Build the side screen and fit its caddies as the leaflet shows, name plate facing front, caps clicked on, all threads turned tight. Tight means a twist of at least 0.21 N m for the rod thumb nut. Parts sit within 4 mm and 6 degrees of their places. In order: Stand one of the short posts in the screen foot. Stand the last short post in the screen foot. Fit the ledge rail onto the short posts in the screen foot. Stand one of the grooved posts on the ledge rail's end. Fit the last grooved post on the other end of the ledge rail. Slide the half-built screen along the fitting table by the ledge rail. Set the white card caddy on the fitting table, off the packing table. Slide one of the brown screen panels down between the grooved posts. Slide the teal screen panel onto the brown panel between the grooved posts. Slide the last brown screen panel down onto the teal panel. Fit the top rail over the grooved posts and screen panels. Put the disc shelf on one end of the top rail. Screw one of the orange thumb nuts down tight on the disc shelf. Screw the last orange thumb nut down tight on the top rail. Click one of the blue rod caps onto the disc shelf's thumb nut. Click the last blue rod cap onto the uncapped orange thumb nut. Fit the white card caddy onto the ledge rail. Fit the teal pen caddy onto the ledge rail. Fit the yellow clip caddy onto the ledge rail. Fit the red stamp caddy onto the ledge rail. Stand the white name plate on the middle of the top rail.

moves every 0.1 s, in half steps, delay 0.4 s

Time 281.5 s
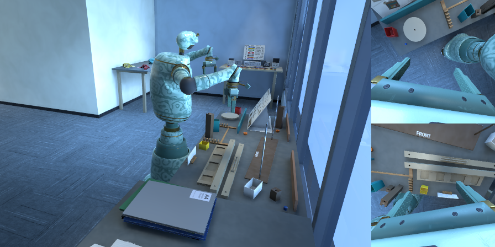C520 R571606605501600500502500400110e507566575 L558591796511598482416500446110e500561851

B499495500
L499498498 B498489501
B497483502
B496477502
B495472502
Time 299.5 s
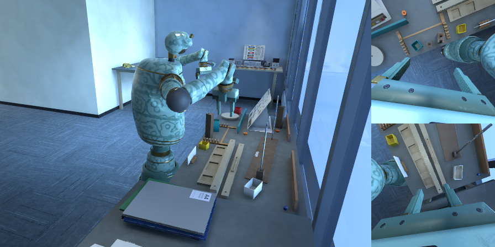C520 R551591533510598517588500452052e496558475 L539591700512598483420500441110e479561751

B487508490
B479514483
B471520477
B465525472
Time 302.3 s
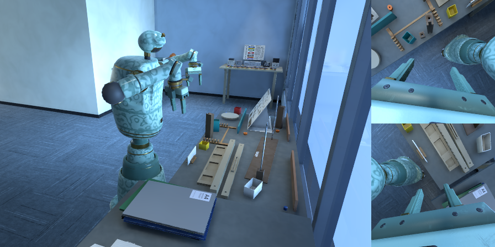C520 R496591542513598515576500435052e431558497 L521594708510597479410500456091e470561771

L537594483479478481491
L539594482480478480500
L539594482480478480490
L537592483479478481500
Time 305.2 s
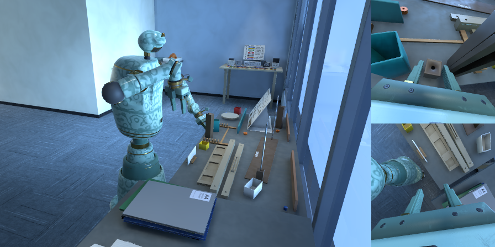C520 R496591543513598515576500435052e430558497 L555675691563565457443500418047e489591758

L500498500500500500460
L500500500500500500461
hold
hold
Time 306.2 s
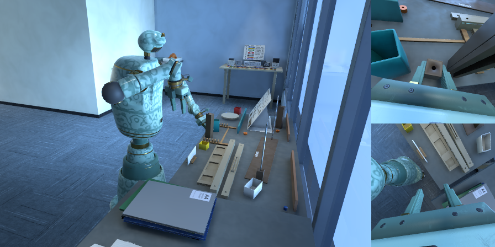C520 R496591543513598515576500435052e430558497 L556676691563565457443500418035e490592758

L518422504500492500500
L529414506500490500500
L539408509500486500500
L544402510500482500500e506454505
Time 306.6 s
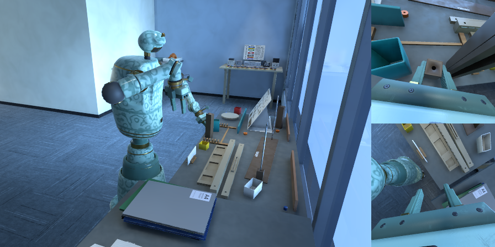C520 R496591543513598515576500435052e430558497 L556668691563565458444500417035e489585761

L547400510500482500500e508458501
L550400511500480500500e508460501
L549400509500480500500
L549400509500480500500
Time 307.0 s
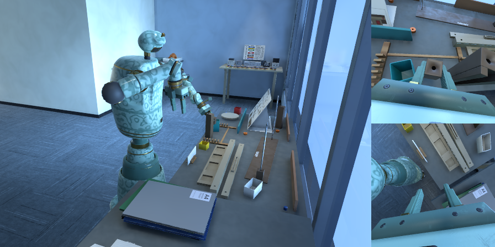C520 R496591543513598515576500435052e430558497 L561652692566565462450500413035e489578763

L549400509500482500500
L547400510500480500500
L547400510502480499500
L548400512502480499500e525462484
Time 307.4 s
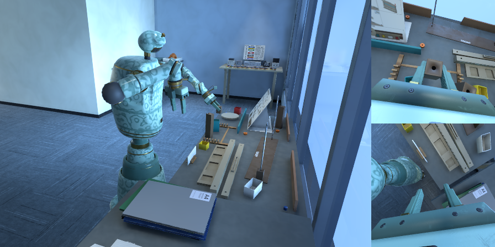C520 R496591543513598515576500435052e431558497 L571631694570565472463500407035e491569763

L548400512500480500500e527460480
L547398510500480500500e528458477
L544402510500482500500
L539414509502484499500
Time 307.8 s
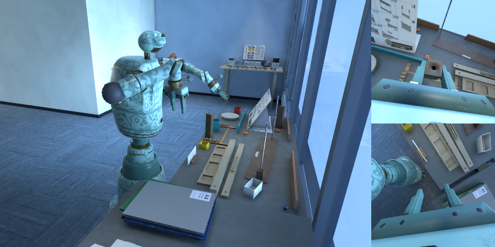C520 R496591543513598515576500435052e431559497 L582607697574566483477500403035e496561760

L532430506502486499500
L524450505500490500500
L515468504500494500500
L506482501499496498500
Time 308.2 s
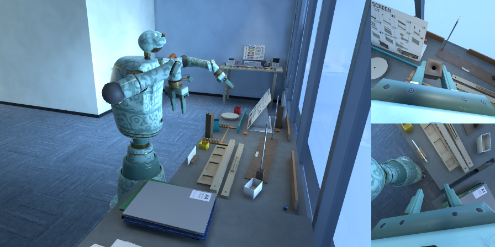C520 R496591543513598515576500435052e431558497 L592586699575566493491500400035e502553755

hold
hold
L498500501
hold
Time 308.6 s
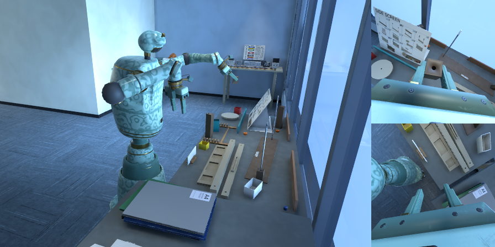C520 R496591543513598515576500435052e431558497 L596578700575566498497500400035e504550752

B502503497
B506507492
B510512486
B514517481
B518522476
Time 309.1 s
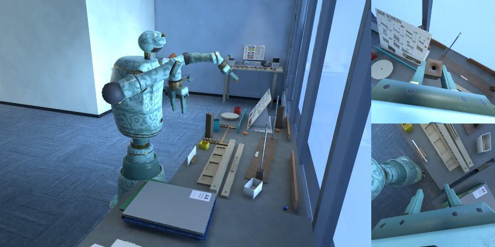C520 R496591543513598515576500435052e431558497 L596577700575566498498500400035e504550752

B522525471
B525528467
B527532464
B529534462
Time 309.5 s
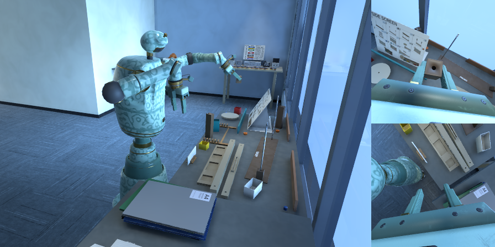C520 R497591544514598514573500432052e430558501 L603577698575566495494500400035e513550753

B530535461
B530535460
B530535460
B530534461
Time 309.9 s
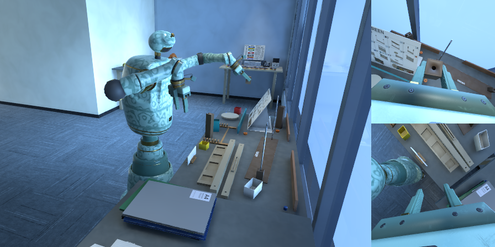C520 R500591548515598513567500425052e429558512 L620577691575566488485500401035e536550755

B528533463
B526530466
B523527469
B520523474
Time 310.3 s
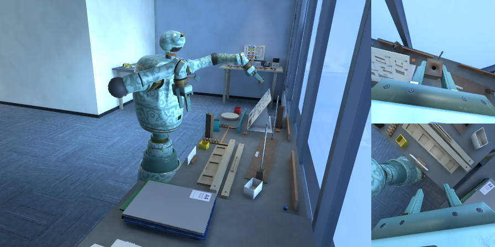C520 R504591554516598511556500417052e430558528 L642577680572566479472500404035e570550753

B516519479
B512515484
B508510489
hold
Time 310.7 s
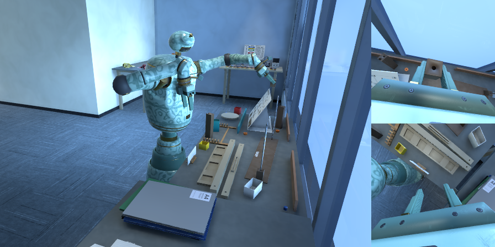C520 R508591557517598509549500413052e431558536 L656577670570566472464500407035e588550751

hold
hold
hold
hold
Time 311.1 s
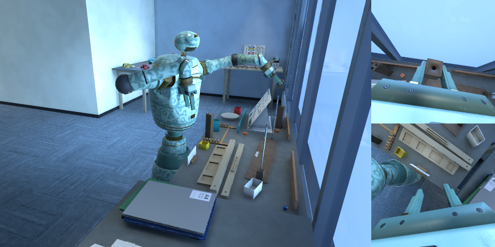C520 R510591559518598508544500410052e432558542 L664577664569566469459500409035e600550748

hold
hold
L498508501
L498522501
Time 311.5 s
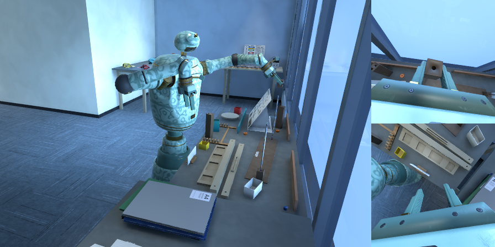C520 R510591559518598509544500410052e432558542 L664577664569566469459500409035e600550748

L498532501
L500536503
L498534501
L498526501
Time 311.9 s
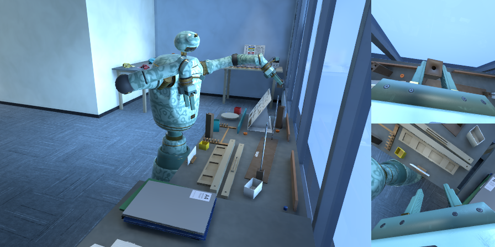C520 R510591558518598509544500410052e432558542 L664578664569566469459500409035e600551748

L498514501
hold
hold
hold
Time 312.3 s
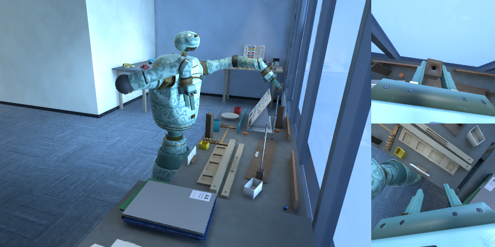C520 R510591559518598509544500410052e432558542 L664585664569566469459500409035e600553749

hold
hold
L500496500
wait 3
L498506501
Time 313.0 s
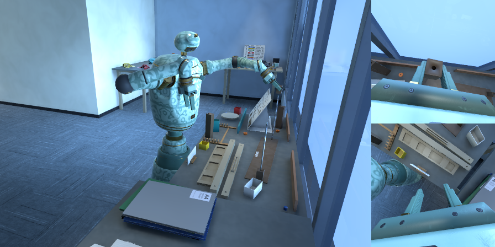C520 R510591558518598508544500410052e432558542 L664587664569566469459500409035e600554749

L498514501500502500500
L500520500
L500522500
L497522500
L498518501
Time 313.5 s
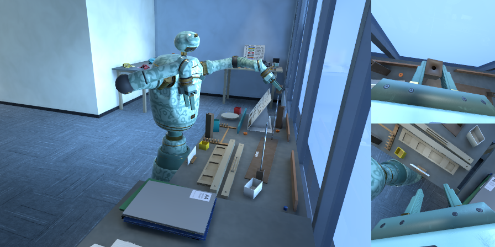C520 R510591558518598509544500410052e432558542 L664587664569566469459500409035e600554749

L498512501
L500508500
L500504500
hold
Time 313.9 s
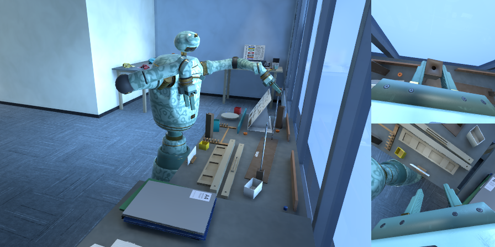C520 R510591558518598509544500410052e432558542 L664592664568566468458500409035e600556749

L498498501
hold
L498500501
L498508501
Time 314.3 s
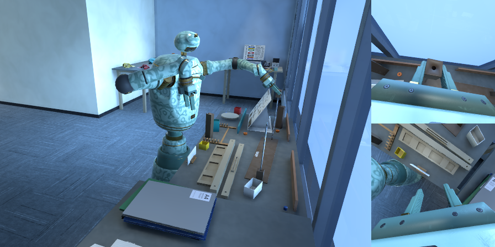C520 R510591558518598509544500410052e432558542 L664594664568566468458500409035e600557749

L500520500
L500540500
L498558501
L498570501e504522495
L498576501e504524495
L498580501e504528492
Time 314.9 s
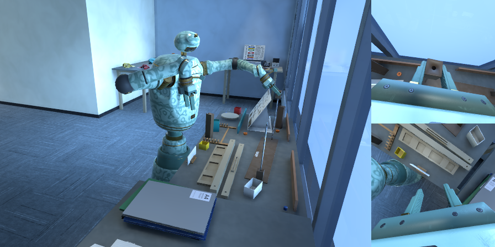C520 R510591559518598509544500410052e432558542 L664596664568566468458500409035e600558749

L498582501e505532489
L498580501e503534490
L498580501e503534488
L497580500e504534485
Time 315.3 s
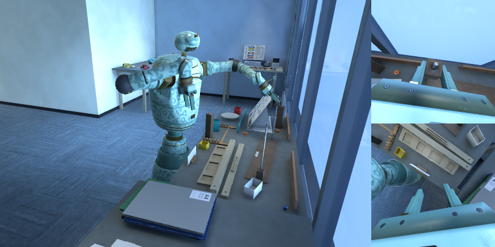C520 R510591559518598508544500410052e432559542 L664610664568566468458500409035e601562748

L498582501e503536483
L498582501e501538482
L498580501e500540480
L497580500e500542480
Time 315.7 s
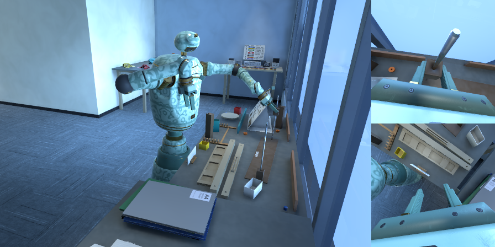C520 R510591559518598508544500410052e432558542 L664630664568566469458500409035e602571745

L498580501e499544478
L498580501e497544475
L498576501e494544475
L498568501e492540479
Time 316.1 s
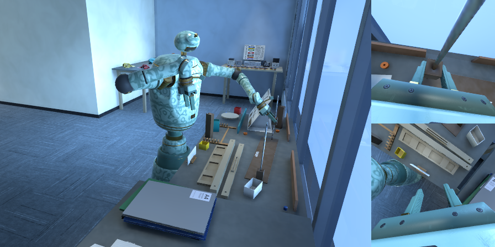C520 R510591559518598508544500410052e432558542 L665648664568566469459500409035e603580740

L498558501e493536480
L498542501e494526485
L498526501e496516491
L500514500
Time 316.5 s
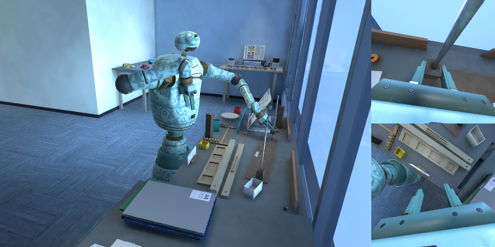C520 R510591559518598508544500410052e432558542 L665665664568566469459500409035e602589735

L500508500
L500502500
hold
L498500501500500500500
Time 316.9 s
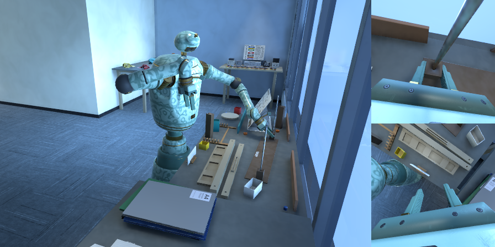C520 R510591559518598508544500410052e432558542 L665673664569566469459500409035e601593732

hold
hold
L500502500500500500517
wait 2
L500498500
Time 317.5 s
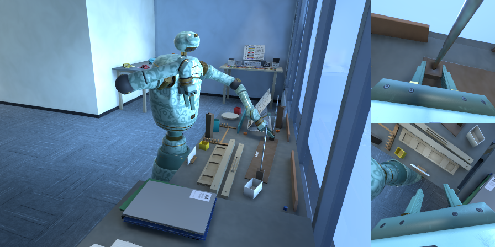C520 R510591558518598509544500410052e432558542 L665674664569565469459500409035e601594732

hold
hold
hold
L494492505
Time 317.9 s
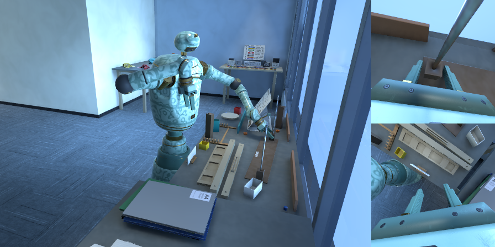C520 R510591558518598509544500410052e432558542 L665674664569565469459500409052e600594732

L486484508
L474474512
L463466514
L455458516501502502500
L447454512504506502500e498466538
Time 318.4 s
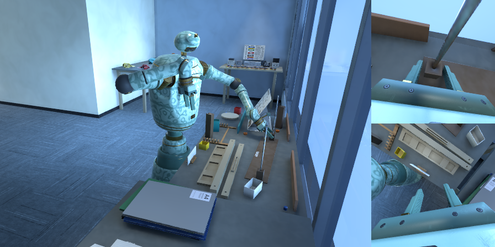C520 R510591558518598509544500410052e432558542 L663673665569565469459500409052e600593734

L443458497508510504500
L443466480511514509497
L444476461515520511500
L443482450519526513500
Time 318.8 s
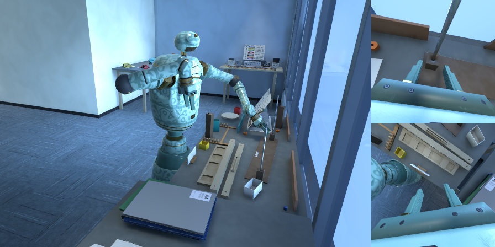C520 R510591559518598509544500410052e432558542 L656666667568566468458500409052e600590741

L443486443521528515500
L442486441522528516500e522470449
L445486441522528516500e522468442
L445486441521528515500e520470439
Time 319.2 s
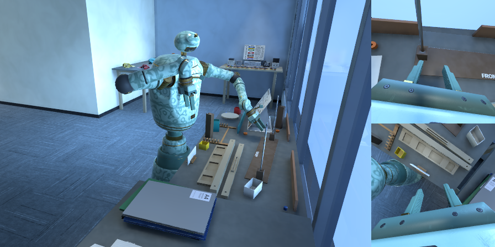C520 R510591559518598508544500410052e432558542 L643659662560573467447505415049e601584743

L444488444521528515500
L444486444521528515500
L444484444521528515500
L444486444522528516500
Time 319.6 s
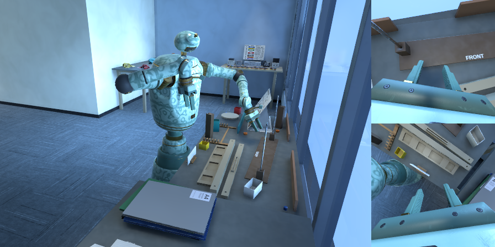C520 R510591558518598508544500410052e432558542 L632656650545584468430511430049e605578733

L444486444522528516500
L444484444521528515497
L443484445521528515497
L444482447521528515500
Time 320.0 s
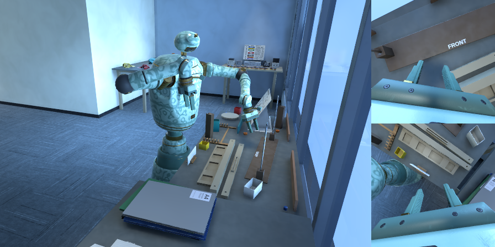C520 R510591559518598508544500410052e432558542 L618653636527593475414512450049e608572715

L444484447521528515500
L447484447521526515500
L454486454517524513500
L461488464514520509500
